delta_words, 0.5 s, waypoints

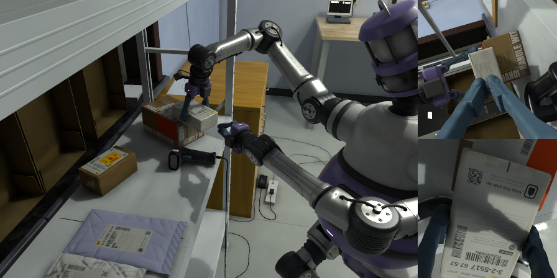R -52 530 1027, -14 98 12, 69 1 72, 96. L 43 535 917, -47 17 87, 8 98 -15, 0. Camera 676, 0 53 85, 100 1 0

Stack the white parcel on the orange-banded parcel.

R left 44 away 52 tipaway 0 close 5 L left 17 down 39 near 113 ccw 6
